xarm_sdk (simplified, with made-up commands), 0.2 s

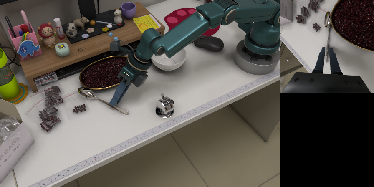R 521 -53 28, 49 -9 -87, -79 -47 -39, 14. Camera 695 451 670, -30 -58 -76, -88 47 -2
arm.set_servo_cartesian([521.1, -52.9, 28.2, -155.6, -17.2, -67.0])
arm.set_gripper_position(149)

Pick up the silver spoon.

arm.set_servo_cartesian([525.4, -53.1, 19.2, -155.6, -17.2, -67.0])
